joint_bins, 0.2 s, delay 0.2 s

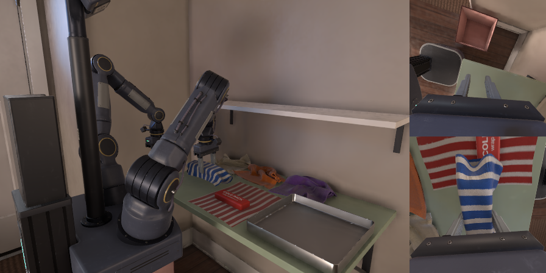R joints -25 54 15 81 -36 60 -34, 488 68 92, 8 0 -100, -100 -1 -8, 59. L joints 15 13 5 118 -29 49 -69, 369 300 101, 0 0 -100, 98 21 0, 33. Torso joints 459. Base. Camera -248 -771 489, 64 74 -22, 76 -65 -1

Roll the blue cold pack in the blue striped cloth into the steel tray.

139 115 125 143 123 116 123 125 124 128 132 131 126 128 123 77 128 128 128 128
